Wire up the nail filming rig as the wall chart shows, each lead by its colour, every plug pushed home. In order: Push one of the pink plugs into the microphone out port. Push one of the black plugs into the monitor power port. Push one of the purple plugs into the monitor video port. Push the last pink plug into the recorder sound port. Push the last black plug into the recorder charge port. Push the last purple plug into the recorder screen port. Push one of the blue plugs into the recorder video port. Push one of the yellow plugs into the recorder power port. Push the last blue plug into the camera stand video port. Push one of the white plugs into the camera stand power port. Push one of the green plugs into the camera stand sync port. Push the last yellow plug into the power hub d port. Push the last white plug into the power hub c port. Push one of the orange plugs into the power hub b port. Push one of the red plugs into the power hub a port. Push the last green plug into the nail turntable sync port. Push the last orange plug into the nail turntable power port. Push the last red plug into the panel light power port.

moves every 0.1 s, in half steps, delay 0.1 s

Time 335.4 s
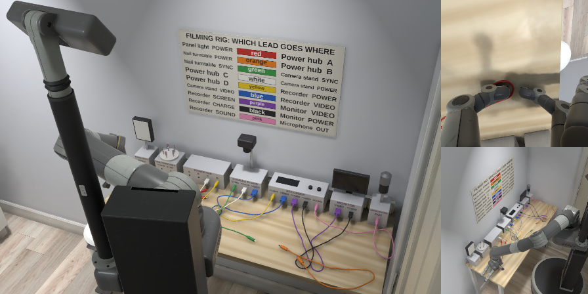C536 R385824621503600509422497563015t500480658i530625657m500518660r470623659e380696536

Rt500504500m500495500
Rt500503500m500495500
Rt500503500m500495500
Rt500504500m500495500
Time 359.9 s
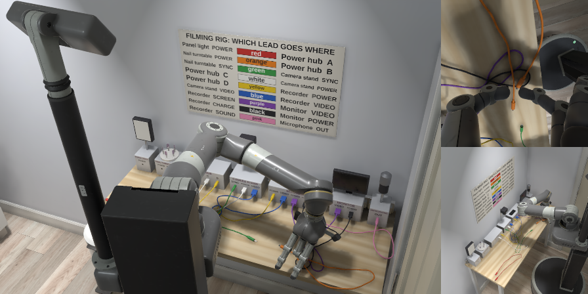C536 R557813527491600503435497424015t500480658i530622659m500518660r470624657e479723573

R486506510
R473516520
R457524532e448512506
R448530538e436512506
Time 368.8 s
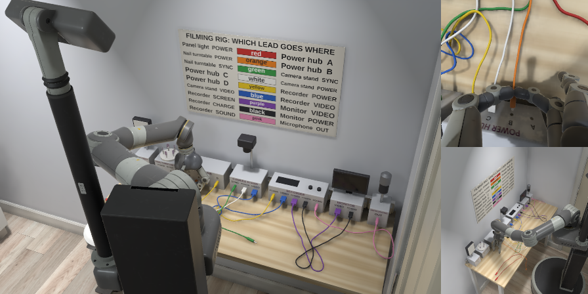C536 R453815621507599493404509528000t500487658i530594676m500508660r470594676e393712552

hold
hold
hold
hold
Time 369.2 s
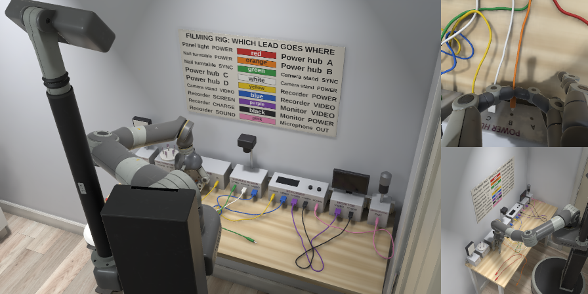C536 R453815621507599493404509528000t500487658i530594676m500508660r470594676e393712552

hold
hold
hold
hold
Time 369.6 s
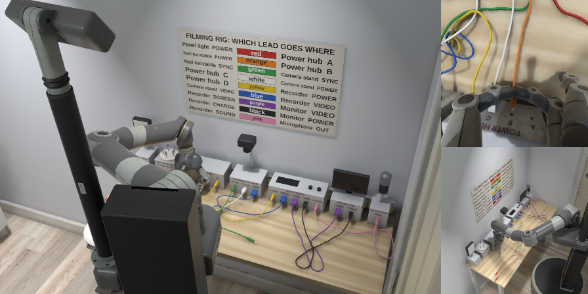C536 R453815621507599493404509528000t500487658i530594676m500508660r470594676e393712552

hold
hold
hold
hold
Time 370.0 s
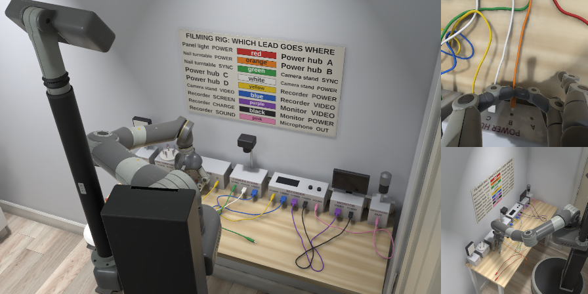C536 R453815621507599493404509528000t500487658i530594676m500508660r470594676e393712552

hold
hold
hold
hold
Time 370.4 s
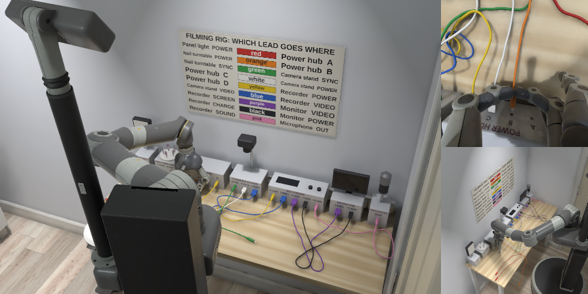C536 R453815621507599493404509528000t500487658i530594676m500508660r470594676e393712552

hold
hold
hold
hold
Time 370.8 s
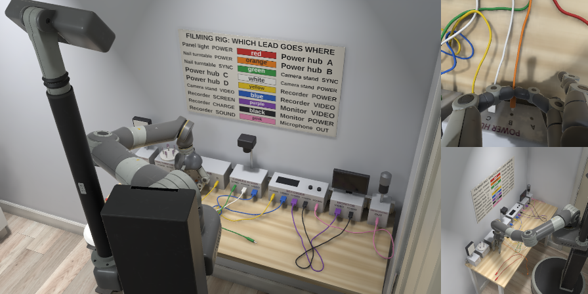C536 R453815621507599493404509528000t500487658i530594676m500508660r470594676e393712552

hold
hold
hold
hold
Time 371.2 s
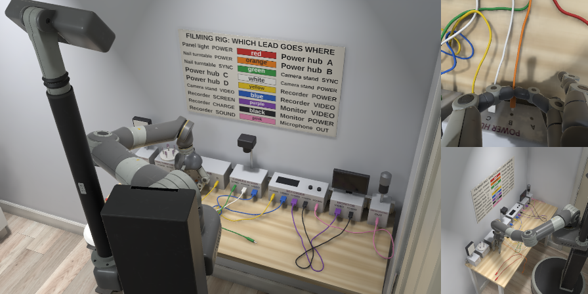C536 R453815621507599493404509528000t500487658i530594676m500508660r470594676e393712552

hold
hold
hold
hold
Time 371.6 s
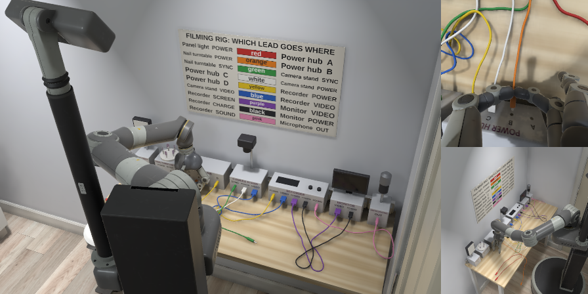C536 R453815621507599493404509528000t500487658i530594676m500508660r470594676e393712552

hold
hold
hold
hold
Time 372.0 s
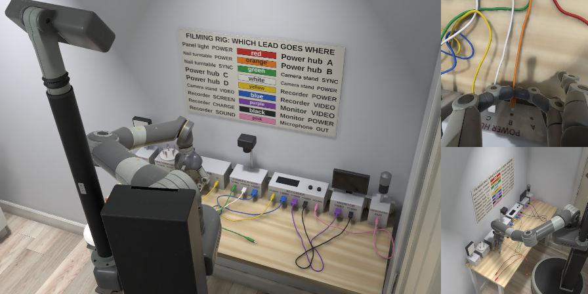C536 R453815621507599493404509528000t500487658i530594676m500508660r470594676e393712552

hold
hold
hold
hold
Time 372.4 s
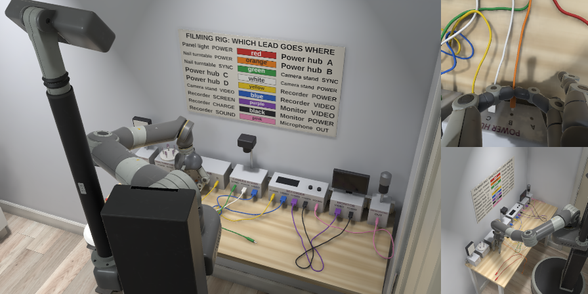C536 R453815621507599493404509528000t500487658i530594676m500508660r470594676e393712552

hold
hold
hold
hold
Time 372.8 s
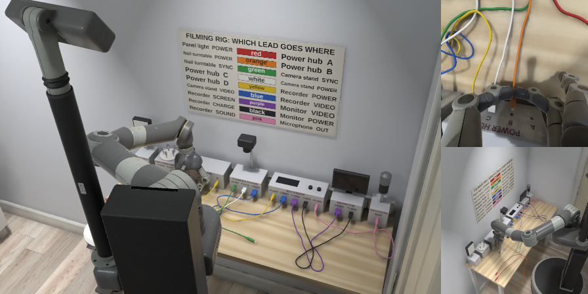C536 R453815621507599493404509528000t500487658i530594676m500508660r470594676e393712552

hold
hold
hold
hold
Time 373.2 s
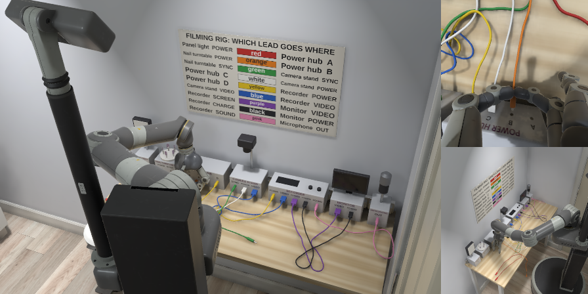C536 R453815621507599493404509528000t500487658i530594676m500508660r470594676e393712552

hold
hold
hold
hold
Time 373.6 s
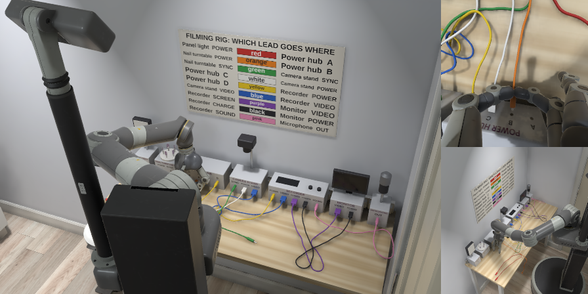C536 R453815621507599493404509528000t500487658i530594676m500508660r470594676e393712552

hold
hold
hold
hold
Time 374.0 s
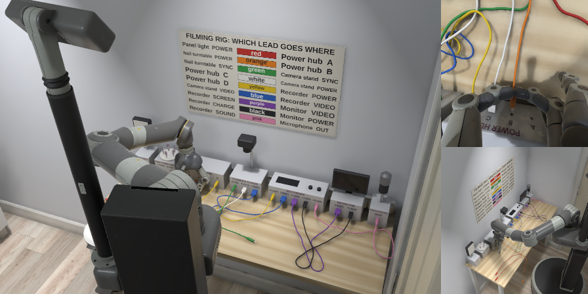C536 R453815621507599493404509528000t500487658i530594676m500508660r470594676e393712552

hold
hold
hold
hold
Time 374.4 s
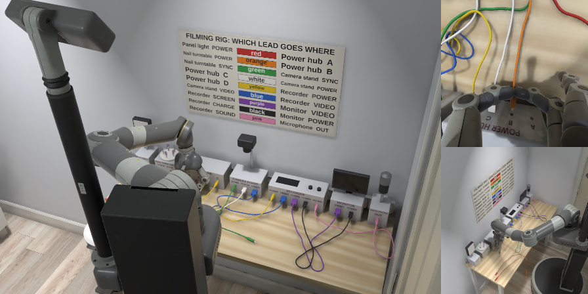C536 R453815621507599493404509528000t500487658i530594676m500508660r470594676e393712552

hold
hold
hold
hold
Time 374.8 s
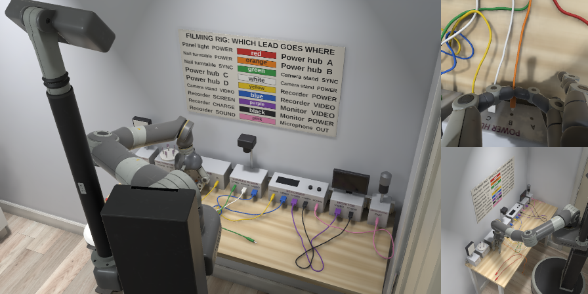C536 R453815621507599493404509528000t500487658i530594676m500508660r470594676e393712552

hold
hold
hold
hold
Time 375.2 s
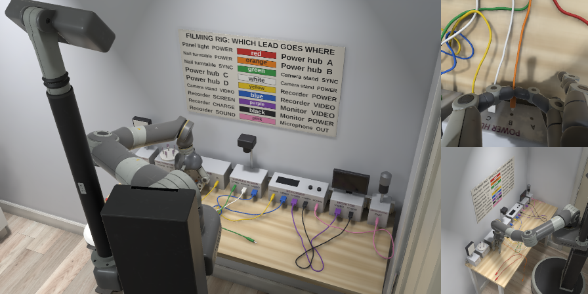C536 R453815621507599493404509528000t500487658i530594676m500508660r470594676e393712552

hold
hold
hold
hold
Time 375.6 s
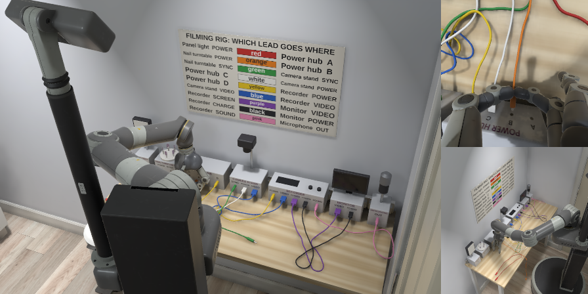C536 R453815621507599493404509528000t500487658i530594676m500508660r470594676e393712552

hold
hold
hold
hold
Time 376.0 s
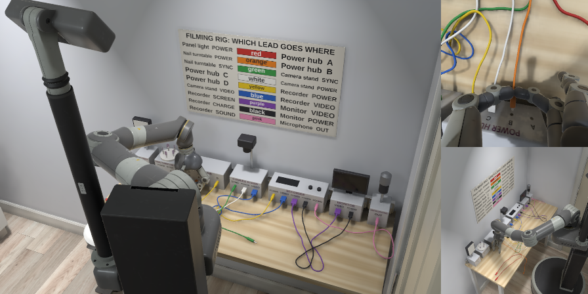C536 R453815621507599493404509528000t500487658i530594676m500508660r470594676e393712552

hold
hold
hold
hold
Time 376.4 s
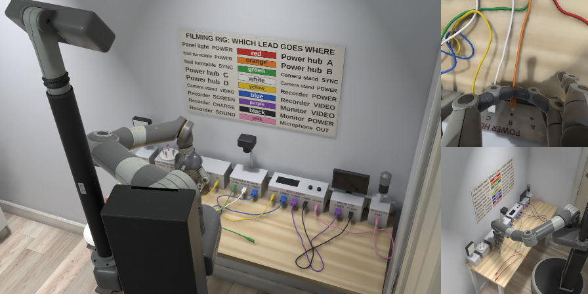C536 R453815621507599493404509528000t500487658i530594676m500508660r470594676e393712552

hold
hold
hold
hold
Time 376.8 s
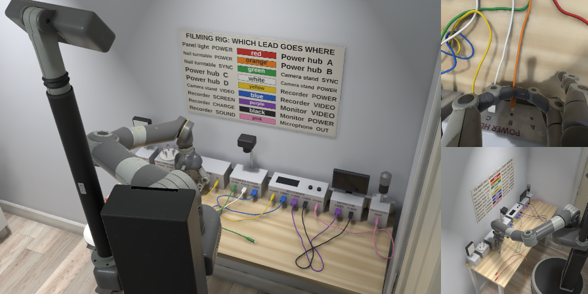C536 R453815621507599493404509528000t500487658i530594676m500508660r470594676e393712552

hold
hold
hold
hold
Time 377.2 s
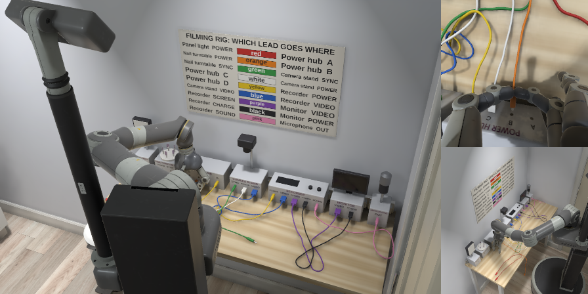C536 R453815621507599493404509528000t500487658i530594676m500508660r470594676e393712552

hold
hold
hold
hold
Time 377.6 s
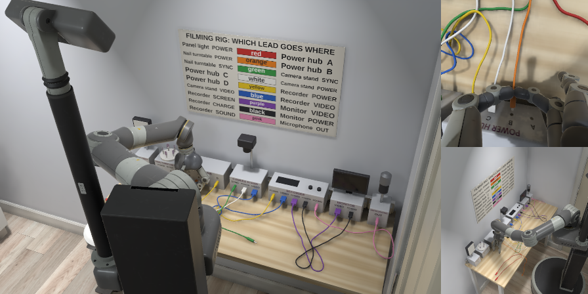C536 R453815621507599493404509528000t500487658i530594676m500508660r470594676e393712552

hold
hold
Re499520496
Re496540489
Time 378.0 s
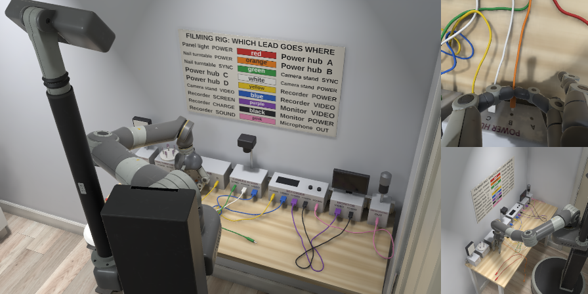C536 R453815621507599493404509528000t500487658i530594676m500508660r470594676e393714551

Re494542487
Re498542490
Re500538490
R498496498m500492496r500501500
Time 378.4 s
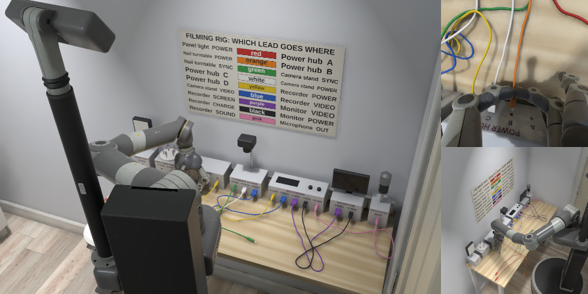C536 R453815621507599493404509528000t500487658i530594676m500508660r470594676e392723549

R495490495502500502500m500493496e493502493
R489478490504500503500e486494488
R486468484506500503500
R481454479507500505500
